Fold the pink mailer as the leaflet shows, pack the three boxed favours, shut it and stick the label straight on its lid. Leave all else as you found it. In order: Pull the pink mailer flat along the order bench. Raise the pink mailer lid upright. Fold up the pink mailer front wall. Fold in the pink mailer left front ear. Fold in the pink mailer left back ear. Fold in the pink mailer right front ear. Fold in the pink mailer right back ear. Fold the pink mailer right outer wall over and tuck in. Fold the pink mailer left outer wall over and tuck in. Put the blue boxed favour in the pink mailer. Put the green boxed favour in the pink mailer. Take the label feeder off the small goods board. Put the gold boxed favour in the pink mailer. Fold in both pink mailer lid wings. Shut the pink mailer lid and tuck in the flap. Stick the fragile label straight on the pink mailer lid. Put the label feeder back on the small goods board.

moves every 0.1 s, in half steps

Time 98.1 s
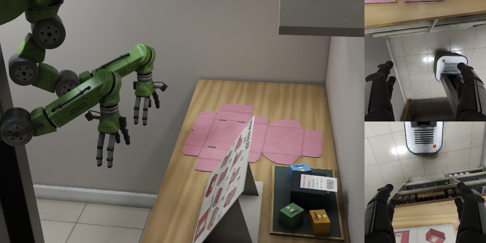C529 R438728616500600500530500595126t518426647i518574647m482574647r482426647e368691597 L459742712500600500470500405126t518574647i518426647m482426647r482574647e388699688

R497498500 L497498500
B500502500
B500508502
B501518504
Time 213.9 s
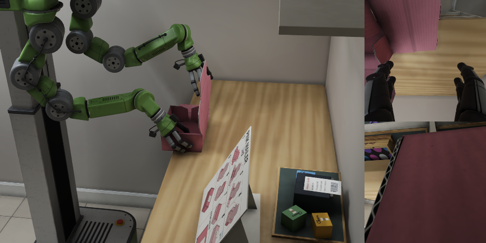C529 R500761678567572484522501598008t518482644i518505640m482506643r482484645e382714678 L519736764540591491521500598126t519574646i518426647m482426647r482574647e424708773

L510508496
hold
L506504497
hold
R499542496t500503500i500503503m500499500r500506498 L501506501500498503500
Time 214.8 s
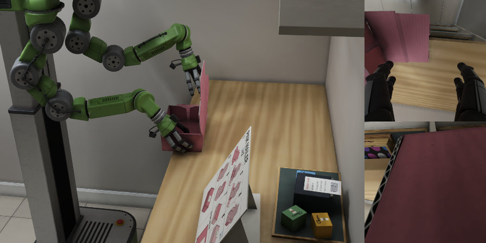C529 R500761678567573487518501598009t518481644i518506639m482507643r482482646e381714678 L511744776528595485513512598126t519574646i518426647m482426647r482574647e421708777

R500490494503492503500t500497500i500503501m500503500r500498500 L441544577485486525500
R500482497503494509500t500493501i500510503m500509501r500493500 L440542579485486525500
R496480501504498519500t501487502i500520505m500520503r500487501 L437542579484486526500
R493486504503500530500t501482502i500526505m500526503r500483501 L441540577485486525500
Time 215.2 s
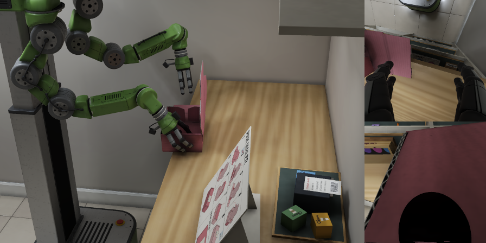C529 R500758677560579490515500599033t518470646i518519644m482520645r482473646e384712678 L498753792513596475500525597126t519574646i518426647m482426647r482574647e419706781

R493490507505502537500t501482501i500526504m500526502r500481501 L445538570487488524500
R494496505503502538500t500489500i500518502 L454534559489490521500
R493500504502502540500t500496500i500510501m500510500 L471520536494494511500
R493504504502502540500i500505500 L488508514498498504500
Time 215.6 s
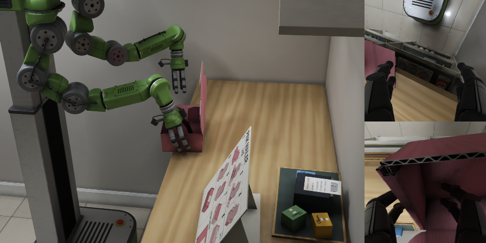C529 R498758679536593491516503599068t518457646i518541647m482542646r482458647e397707679 L491759802504595469491531595126t519574646i518426647m482426647r482574647e420705786

R491506505502500537500 L496500498
R493510507502500534500
R493512507500500533500
R494514508502502531500
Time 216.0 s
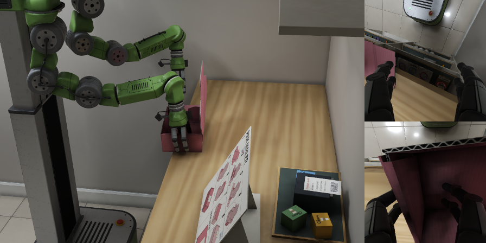C529 R496761680512599492515506599070t518457647i518543647m482543646r482457647e410702680 L491758802503595469491531595126t519574646i518426647m482426647r482574647e420705786

R494516508501502524500
R494516505499500517500
R493520504500500511500
R492522500498500510500i500503501
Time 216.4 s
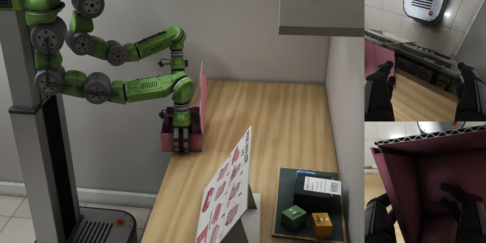C529 R496762682501600493515507599066t518457647i518539645m482542646r482457647e418698680 L491758802503595469491531595126t519574646i518426647m482426647r482574647e420705786

R492522500
Ri500505502
R490522498i500506502
Ri500508502m500502502 L500500500
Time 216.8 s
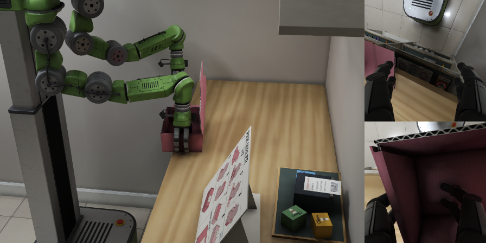C529 R496762682500600493515507599066t518457647i518539645m482541646r482457647e419698681 L490758802503595469491531595126t519574646i518426647m482426647r482574647e420705786

Rm500503502 L499502499500498500500
Ri500509502 L490514490494490500500
Ri500510502 L484528480486482497500
R490522498m500503501 L486550483476484495500
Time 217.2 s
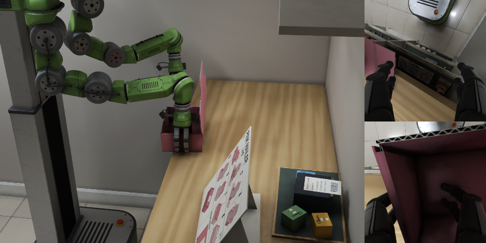C529 R496762682500600493515506599067t518457647i518540646m482542646r482457647e419698680 L489763799507593463484537591126t519574646i518426647m482426647r482574647e418707785

Ri500511502m500503501 L495566491469488493500
Rm500503501 L500574494469492493500
Ri500511501 L502572493472492493500
Ri500512501 L503564486482496495500
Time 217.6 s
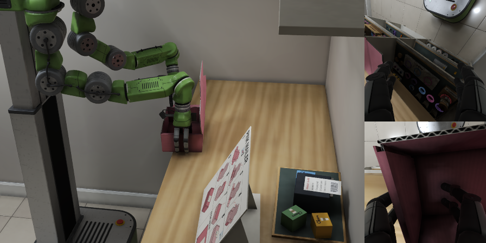C529 R496762682500600493515506599067t518457647i518540646m482542647r482457647e419698680 L489777797513582445480557580126t519574646i518426647m482426647r482574647e418711788

Ri500513501 L505550476
L507526458
Ri500514501 L506502445
L504476452
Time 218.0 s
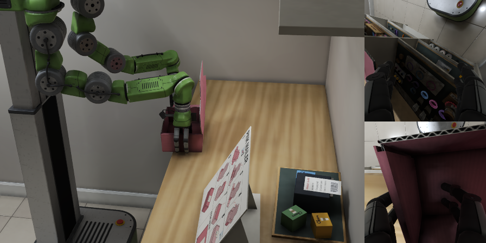C529 R496762681500600493515506599067t518457647i518540646m482543647r482457647e419698680 L490782790513582444481558580126t519574646i518426647m482426647r482574647e418714786

Ri500515501m500503501 L504456466
Ri500515501 L502438479
Ri500516501 L499432484
Ri500516500 L499428484
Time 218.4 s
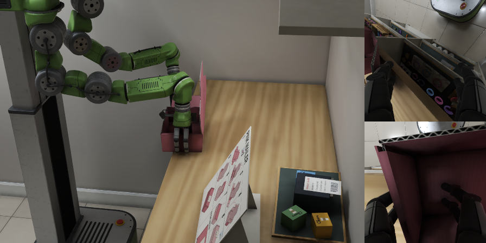C529 R496762681500600493515506599068t518457647i518541647m482543647r482457647e419698680 L490769784514582445481557580126t519574646i518427647m482426647r482574647e414711783

L498430480
Ri500517500 L501436475500506500500
Rm500502500 L505442473501512501500
L511450476503522503500i500498499
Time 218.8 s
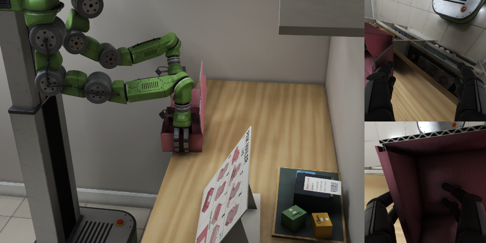C529 R496762681500600493515506599069t518457647i518542646m482544647r482457647e419698680 L491756779511583445485556582126t519574646i518427647m482426647r482574647e414706782

Ri500516500 L516458482504528502500
Ri500516500 L512474492503520500500
Li500496498
Ri500517500 L499500499499502501500
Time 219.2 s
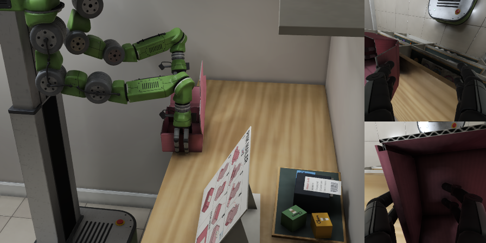C529 R496762681500600494515506599069t518457647i518542646m482544646r482457647e419698680 L492752778504584446495554584126t519574646i518427647m482426647r482574647e419703783

Rm500501501
Li500496499
hold
hold
Ri500518500 L499498501
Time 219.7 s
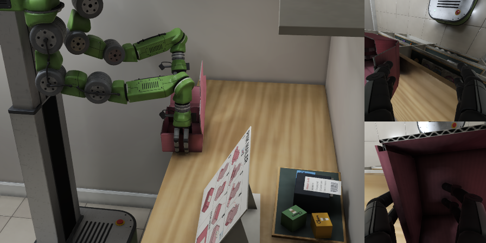C529 R496762681500600494515506599069t518457647i518542646m482544646r482457647e419698680 L492752778503584446495554584126t519574646i518425647m482426647r482574647e419703783

L494496503
Rm500500501 Li500499499
hold
hold
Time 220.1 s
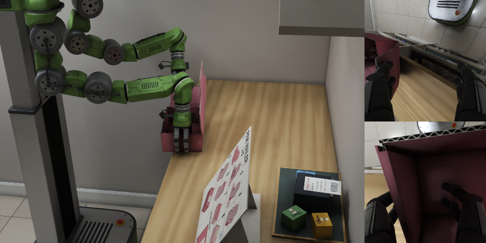C529 R496762681500600494515506599070t518457647i518543646m482544647r482457647e419698680 L492751778504584446495554584126t519574646i518426647m482426647r482574647e419703783

L506488489503514500500t500495500i500503500m500504500r500496500
L515476478506528500500t500490500i500509500m500509500r500490500
L521468470507532499500t500488500i500512500m500511500r500489499
L519470468507528499500t500490500i500510499m500511499r500490499
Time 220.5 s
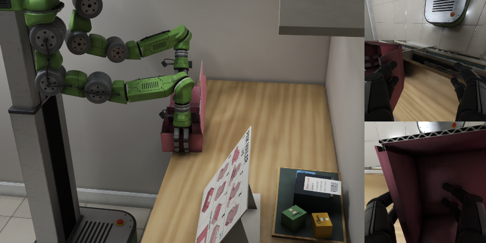C529 R496762681500600493515506599070t518457647i518543646m482543647r482457647e419698680 L494747774496586448508552585113t519565647i518436647m482435647r482564647e424699783

L517470465510522499500t500493500i500510499m500511499r500490499
L513468461510516499500t500495500i500511500m500511500r500488500
L500468453510510499500t500495500i500512500m500512500r500488500
L489470447510504499500t500494500i500513500m500512500r500487500
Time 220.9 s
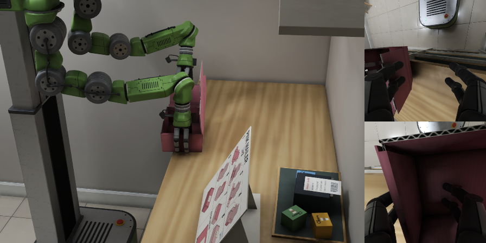C529 R496762681500600494515506599071t518457647i518543646m482543647r482457647e419698680 L497742768491589455518546587094t519557647i518447647m482448647r482553646e427695780

Ri500517501 L489472442510498499500t500492500i500512500m500512500r500488500e485498478
L502474438509496497500t500492500i500512500m500512500r500488500
Rm500499500 L513480435509494497500t500491500i500511500m500505500r500489500
Ri500516500m500499500 L520482437509494497500t500491500i500505500m500505500r500495500
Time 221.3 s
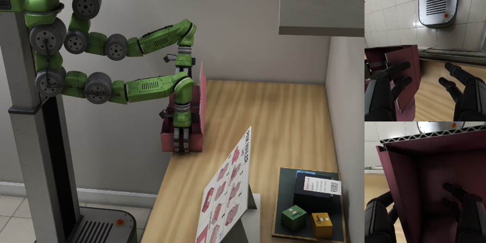C529 R496762681500600494515506599071t518457647i518544647m482544647r482457647e419698680 L496736756492592461518540590070t519547647i518462647m482464647r482538647e426695776

L516488438507490499500t500491500i500504500m500503500r500495500
L509492439506488500500t500489500m500503500
Ri500515500 L502498443507488499500t500493499i500513498m500512498r500487498
Rm500499500 L499502449507490499500t500482495i500530491m500528491r500471491
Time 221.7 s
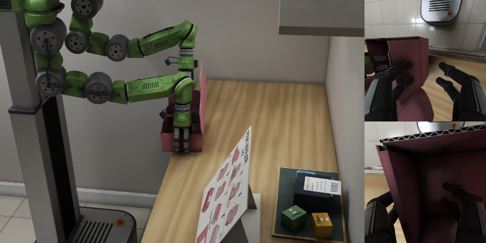C529 R496762681500600494515506599071t518457647i518544647m482543647r482457647e419698680 L499734741496594467511534594049t519534647i518469646m482470646r482530646e427694772

L497506456509492497500t500474492i500537485m500536485r500463485
L496510460510496499500t500502501i500489502m500487502r500511502
L495514469511498500500i500473508m500470508
L498514474513498499500i500473508m500464508r500524507
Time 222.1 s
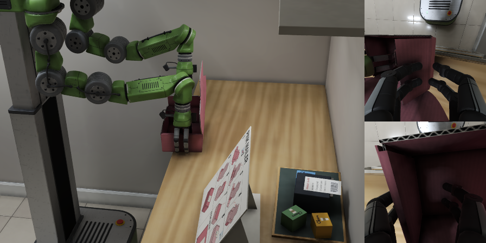C529 R496762681500600494515506599071t518457647i518544647m482543647r482457647e419698680 L498736734498596474507527596031t518527645i518479644m482479644r482522645e427695768

Rm500499500 L498514480511500498500i500485502m500474503
L498516483510500499500m500481502
L499514487508500500500i500499500m500488501
Ri500515501 L499510490507500499500m500495500
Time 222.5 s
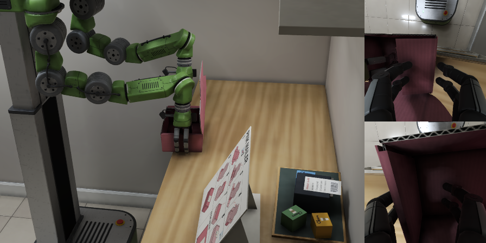C529 R496762681500600494515506599071t518457647i518544646m482543647r482457647e419698680 L498739730499598480507520598050t519532646i518466646m482457648r482532646e428696766

Rm500498500 Li500502500m500499500
Ri500514501 Lm500503500
Lm500505500
Li500501500m500508500
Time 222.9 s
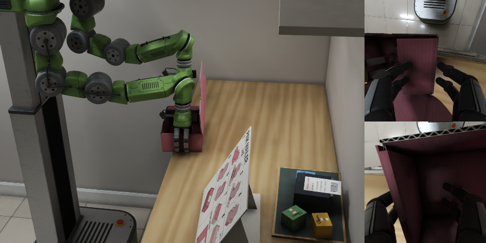C529 R496762681500600494515506599071t518457647i518544646m482543646r482457647e419698680 L498739729499598482507518598049t519532646i518467646m482456647r482532646e428696765

Lm500509500
L500502500501500501500m500509499
Ri500513501 Lm500508499
Lm500507499
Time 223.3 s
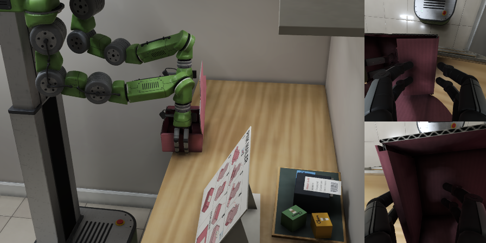C529 R496762681500600494515506599071t518457647i518544646m482542646r482457647e419698680 L498740729499598483507517598048t519532646i518468646m482467646r482532646e428696765

Lm500505500
L500502503t500498500i500503500r500497500
L501508507504502496500t500496500i500505500m500505500r500495500
L502516511507502493500t500496500m500505500
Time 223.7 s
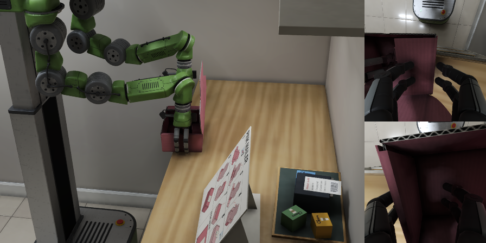C529 R496762681500600494515506599071t518457647i518544646m482542646r482457647e419698680 L498740730500599484508516598045t519530646i518469646m482471646r482530646e428696765

Rm500500501 L502520514509500492500t500496500i500505500m500505500r500495500
Ri500512501 L502522514509500492500t500496500i500505500m500505500r500495500
L504528510510500485500t500496500m500505500r500495500
L505536506511498476500t500496500i500505500m500505500r500495500
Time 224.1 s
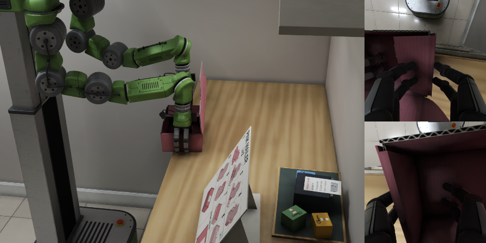C529 R496762681500600494515506599071t518457647i518544647m482542647r482457647e419698680 L499745732509599490509509599035t519524646i518473646m482478646r482524646e425700765

L506538503509498472500t500501500i500504500m500504500r500499500
L506542503509498469500m500504500r500501500
L507540504507498466500i500499500m500504500
L508534506504498463500i500500501m500499500r500499500
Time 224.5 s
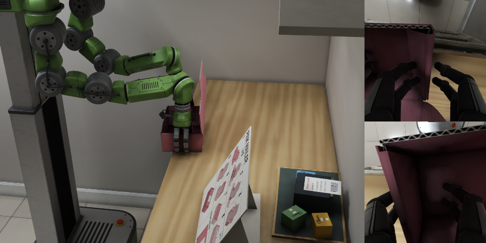C529 R496762681500600494515506599071t518457647i518544647m482542647r482457647e419698680 L501752733530595495508502600036t519526646i518474646m482481647r482524647e416708767

Ri500511501 L507530507503498462500t500496499i500505499m500505498r500493498
R491524503494500503500 L507526507501500463500t500493499i500509498m500509498r500490498
Rm500501500 L507522507500500465500t500494499i500510498m500509498r500492498
L507518507500500465500t500495499i500509498m500509497r500494498
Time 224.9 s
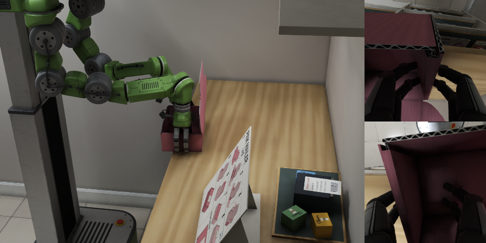C529 R496762681500600494515506599072t518457647i518545647m482544647r482457647e420698680 L503756733550586495508500600027t518520645i518478646m482483646r482516645e405715772

Ri500509501 L507520507500500467500t500497499i500509498m500509497r500495498
L508520506498500472500t500497499i500510497m500510497r500493498
Ri500506501m500498500 L508524506499498479500i500511497r500493498
Rm500497500 L508528506500500486500t500498499
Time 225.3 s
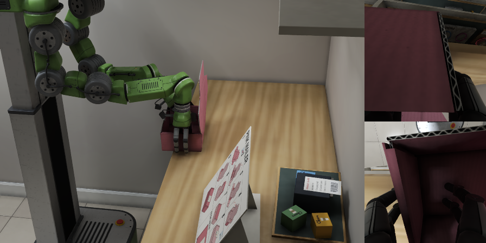C529 R496762682500600494515506599075t518457647i518547646m482545647r482457647e420698680 L504757733567574494508501600023t518518645i518479645m482486645r482516645e397717776

Ri500504501 L507534504502500493500i500509498r500492497
Ri500503501m500497500 L505538506
Ri500502501 L505534506
Ri500501502 Li500510498
